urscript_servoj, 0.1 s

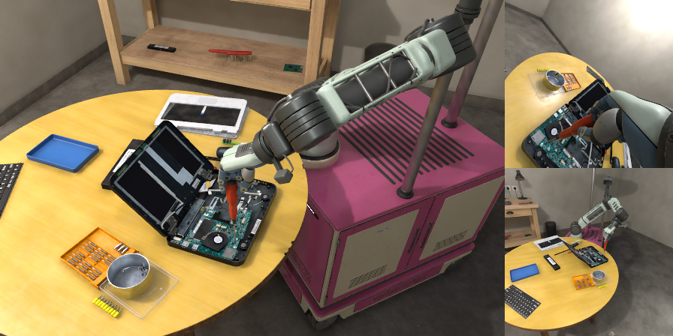R joints 73 -47 90 97 10 63 58, 695 312 952, 2 -11 -99, 80 -59 8, 3, tips 14 32 104, 16 62 108, 5 34 54, -8 32 49, -18 32 45. Camera 917 862 1523, -32 -68 -66, -91 42 0
servoj([1.2720, -0.8273, 1.5646, 1.6927, 0.1828, 1.1011, 1.0038])
rq_move(246)
set_thumb([0.014, 0.032, 0.104])
set_index([0.016, 0.062, 0.108])
set_middle([0.005, 0.034, 0.054])
set_ring([-0.008, 0.032, 0.049])
set_little([-0.018, 0.032, 0.045])

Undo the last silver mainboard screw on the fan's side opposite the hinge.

servoj([1.2756, -0.8210, 1.5754, 1.6949, 0.1738, 1.0953, 1.0131])
rq_move(255)
set_thumb([0.015, 0.045, 0.099])
set_index([0.016, 0.048, 0.105])
set_ring([-0.008, 0.032, 0.050])
set_little([-0.017, 0.032, 0.045])
